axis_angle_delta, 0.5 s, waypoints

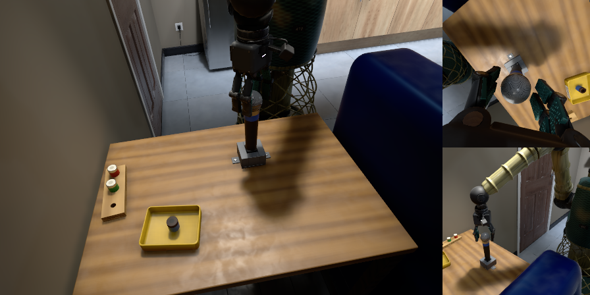R 769 -349 202, -1 0 -100, 67 -74 -1, 70. Camera 1285 -481 546, -73 7 -68, 16 99 -7

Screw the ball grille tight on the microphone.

position: 0.0 -0.1 2.3; rotation: -0.11 0.62 -0.78 0.6
